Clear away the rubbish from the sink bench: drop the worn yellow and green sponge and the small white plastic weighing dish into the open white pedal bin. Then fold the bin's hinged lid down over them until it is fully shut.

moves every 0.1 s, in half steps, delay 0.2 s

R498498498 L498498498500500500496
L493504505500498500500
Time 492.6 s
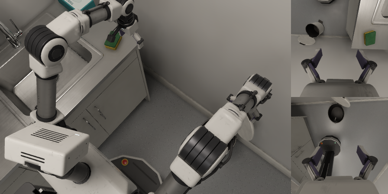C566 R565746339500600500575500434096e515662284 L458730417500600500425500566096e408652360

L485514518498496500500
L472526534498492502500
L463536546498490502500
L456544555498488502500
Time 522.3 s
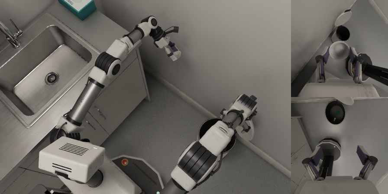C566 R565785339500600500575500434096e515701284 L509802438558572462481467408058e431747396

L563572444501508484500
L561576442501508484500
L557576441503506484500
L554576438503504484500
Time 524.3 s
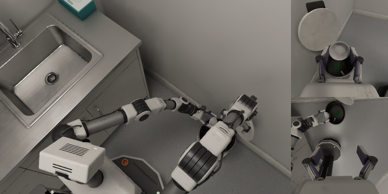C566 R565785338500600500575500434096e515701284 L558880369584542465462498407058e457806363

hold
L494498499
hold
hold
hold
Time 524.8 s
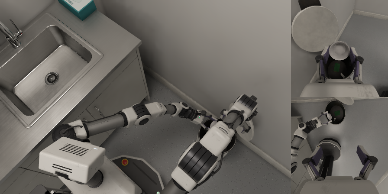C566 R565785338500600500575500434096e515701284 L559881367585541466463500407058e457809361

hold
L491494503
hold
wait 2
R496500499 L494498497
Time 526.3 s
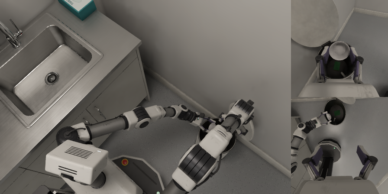C566 R565799338500600500575500434096e516715284 L558895368585541466463500407058e456824361

R498542500e505550505 L496542497e496554497
R498542500e505550505 L496540499e496552497
R498540500e503548505 L496538499e498546500
R498540500e503548505 L496538499e498544500
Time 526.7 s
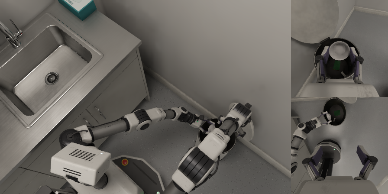C566 R565808338500600500575500434096e516724284 L558905367585541466463500407058e455834360

R496540499e503550505 L496540497e500546500
R496542499e503550505 L496540499e498548500
R498542500e503550505 L496540499e498548500
R498538500e503550505 L496534499e504536503
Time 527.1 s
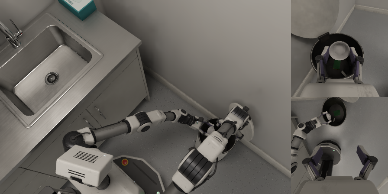C566 R565818338500600500575500434096e516734284 L558914367585541466463500407058e456843361

R498526500e502542502 L496524497e507518505
R498510500 Le506508503
L496500499
L496496499
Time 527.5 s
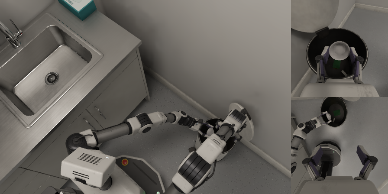C566 R565825338500600500575500434096e515741284 L558921367585540466463500407058e457847362

hold
hold
L496498499500500500524
hold
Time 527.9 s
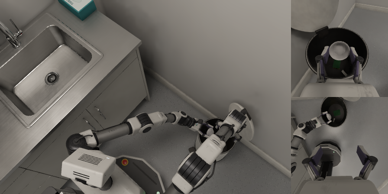C566 R565825338500600500575500434096e515741284 L558921367585541466463500407058e457847361

hold
hold
hold
R500502502502504502500 L491490506502500502500
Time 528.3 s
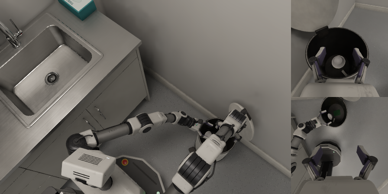C566 R565825338500600500575500434096e515741284 L558921367585541466463500407082e457847361

R506506503505512507493 L481484517503502509500
R515514507510522512500 L468474531504504513500
R523520508513530517490 L456466543505506519500
R528524511515536521500 L444456551506506523500
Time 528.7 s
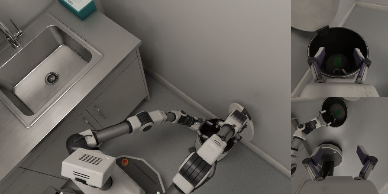C566 R566826339496600502570504429089e519743283 L555919370583544466463499407082e458839365

R530526513518542524493 L433448555506504523500
R532526514518544524500 L429444556508502524500
R534526514518542524493 L427446554508502524500
R534526514518542526500 L426446552510502524500
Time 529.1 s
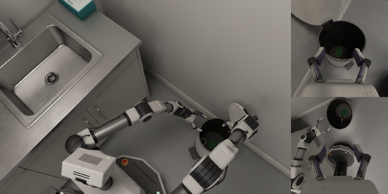C566 R573832342483597517546523414076e531751281 L544910381574558467461498408082e458816372

R534526514518544526493 L424446549510500524500
R536526515518544524500 L425444548510500522500
R536526516518544524493 L423444547511498520500
R538526517518544526500 L430450542509498518500
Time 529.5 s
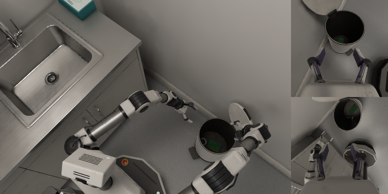C566 R581837345473590535511539409062e540760278 L528899392564572472462498408082e454796377

R538524515518542526492 L441458534507500516500
R538526515516542525500 L453468526506500513500
R538526515516544525493 L466478518505500509500
R538524515516544525500 L480486511503500505500
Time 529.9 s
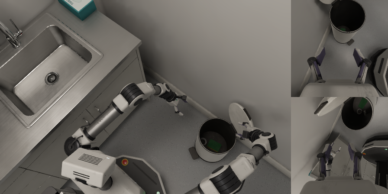C566 R589843348471578555474549417047e548769276 L515889401556580477463499407082e448783379

R540524515518544526500 L491494505
R540524515518544526500
R540524515516542525500
R536522515514540523500
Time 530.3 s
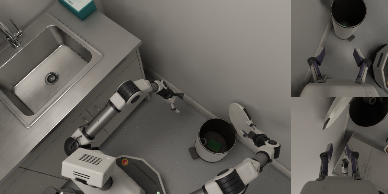C566 R598849352477566572440548436041e552778274 L511887403553582479463500407082e447780379

R532518512513536521497
R525512508509528516500
R515510507508520512500
R508504503505512505500
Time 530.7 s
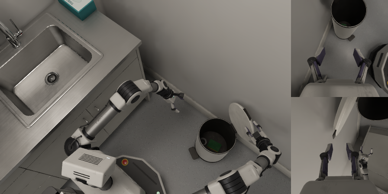C566 R606854355488556582418541460038e555784274 L511887403553582479463500407082e447780379

R502500500
hold
hold
hold
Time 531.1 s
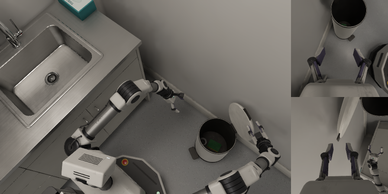C566 R608855355492553585414539467038e555785274 L511887403553582479463500407082e447781379

hold
hold
R494496501 L500500500
R494494501
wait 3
